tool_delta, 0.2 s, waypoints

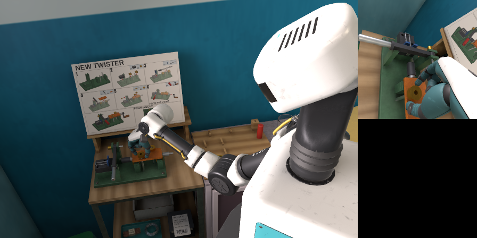R -206 798 875, 1 100 -1, -93 1 38, 20, tips 15 22 124, 15 71 125, 7 44 67, -10 43 59, -22 41 52. Base. Camera 911, -4 59 81, 100 7 0

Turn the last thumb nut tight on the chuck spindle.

R500500500500500500501t500500500i500501500m499500506r500498505l501498506 B500500500
